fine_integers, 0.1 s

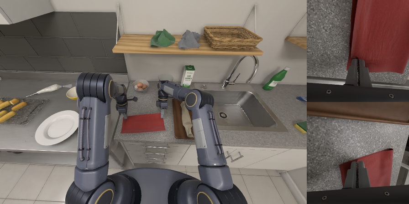R 523 -34 22, -49 0 -87, -86 -14 48, 2. L 499 226 28, -17 -3 -99, -97 -16 17, 2. Base. Head 3 48. Camera 54 5 693, 67 3 -74, 5 -100 0
52289,-3409,2230,20869,-18059,-5457,181,49869,22573,2849,22903,-19477,-1645,177,0,0,0,519,8352

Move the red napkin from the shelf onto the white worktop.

52474,-3284,1938,20716,-17943,-5650,289,50121,22689,2468,22910,-19479,-1649,383,7,16,2,515,8343
